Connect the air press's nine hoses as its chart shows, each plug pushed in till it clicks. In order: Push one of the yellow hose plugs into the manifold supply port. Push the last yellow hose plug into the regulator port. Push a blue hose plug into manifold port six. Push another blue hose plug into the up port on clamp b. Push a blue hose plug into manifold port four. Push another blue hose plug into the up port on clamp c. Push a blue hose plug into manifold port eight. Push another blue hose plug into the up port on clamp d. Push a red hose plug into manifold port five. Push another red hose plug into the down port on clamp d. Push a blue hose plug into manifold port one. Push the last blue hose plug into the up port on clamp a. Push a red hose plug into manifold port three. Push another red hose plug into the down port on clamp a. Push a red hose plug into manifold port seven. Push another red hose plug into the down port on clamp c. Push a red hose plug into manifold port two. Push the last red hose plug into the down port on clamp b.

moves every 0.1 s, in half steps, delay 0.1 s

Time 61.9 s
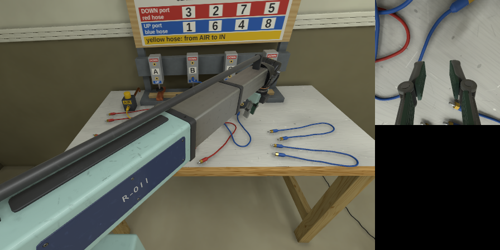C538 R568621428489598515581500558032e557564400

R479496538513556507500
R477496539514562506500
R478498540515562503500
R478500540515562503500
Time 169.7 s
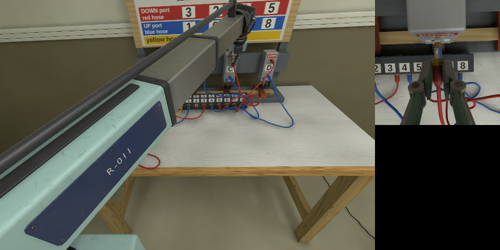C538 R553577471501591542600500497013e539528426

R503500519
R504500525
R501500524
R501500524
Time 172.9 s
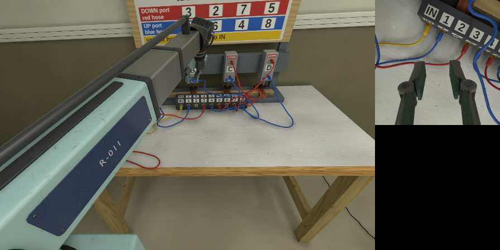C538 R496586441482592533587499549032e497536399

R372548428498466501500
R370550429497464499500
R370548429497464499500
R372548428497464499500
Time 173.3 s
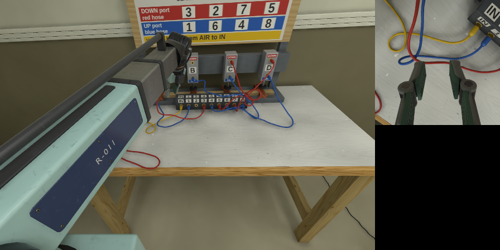C538 R472595428476593528574499567032e479543389

R372548428497466499500
R372548428497466499500
R371548426497466499500
R372548428499464498500
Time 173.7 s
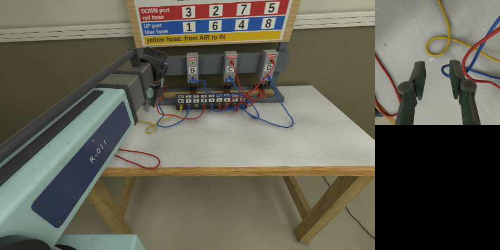C538 R449604415471594521558500581032e461550379

R372548428499464498500
R372548428499464498500
R372550428497466499500
R373554430497466499500
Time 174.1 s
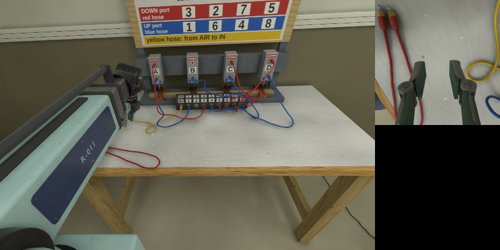C538 R425613402469594513538499592032e443558369

R387558441499470498500
R409564458499476498500
R442556478500484500500
R471534492
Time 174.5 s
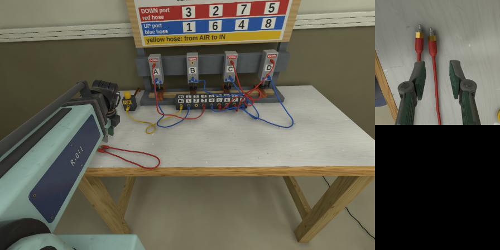C538 R408624393469595508523500597032e429566364

R490512498
hold
hold
hold
R508520498500498500485
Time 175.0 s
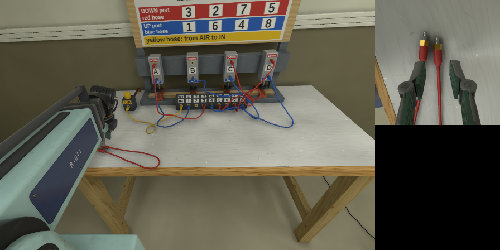C538 R406625393468595508522500598032e428568364

R514538497
R515548499
R511542499
R506530499
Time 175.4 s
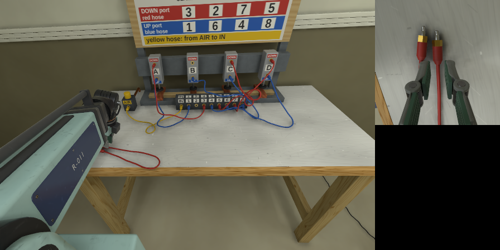C538 R408632393468594507521500598017e430573364

R502520499500500500505
R490510503
R478504505
R470500506
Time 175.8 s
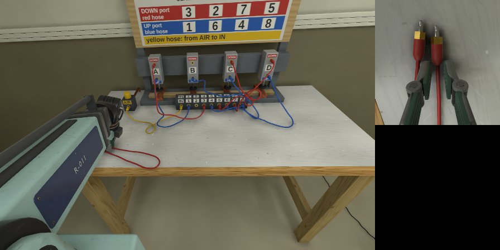C538 R408635393468594507521500598017e429576365

R470500506
R478500505
R490500503500500500483
hold
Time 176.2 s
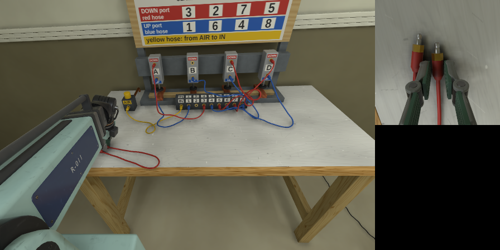C538 R403635394468595507521500598022e425576366

R500500500
hold
hold
hold
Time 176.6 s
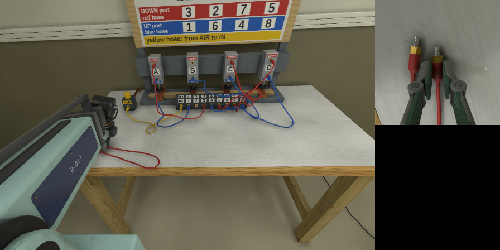C538 R403635394468594507521500598014e425576366

R503470501500508500500
R508436503500518500500
R528404511500538500500
R553394520500554500500
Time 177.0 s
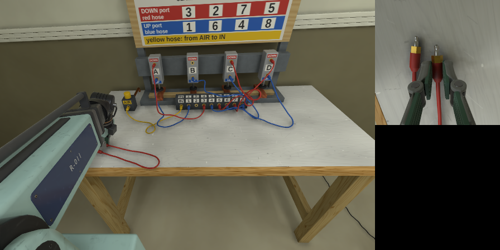C538 R404628394469595509528500596014e426568364

R583406532500566500500
R608426540500572500500
R624444545500574500500
R632454548500574500500
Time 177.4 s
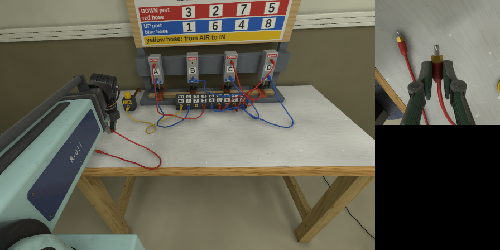C538 R416613399474595519559500581014e433558363

R634460549500574500500
R634466549500574500500
R635472550501574497500
R637482549501572497500
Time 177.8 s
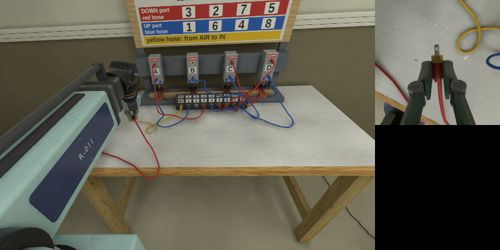C538 R443605409486594530591501541014e451550368

R642498551501566497500
R645510552500556500500
R648522553500536500500
R648530553500520500500
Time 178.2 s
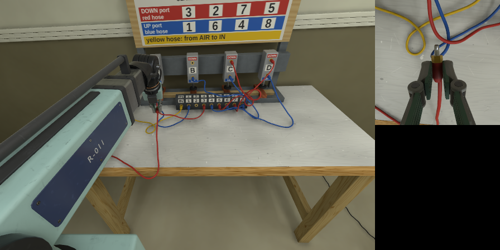C538 R466604417498595533600501506014e463550374

R647534556
R642534563
R625530583501500497500
R602532603
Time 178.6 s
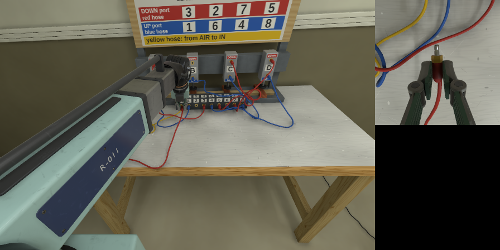C538 R492609427500595533600501497014e484555385

R563548616
R528568613
R508584581
R500584545
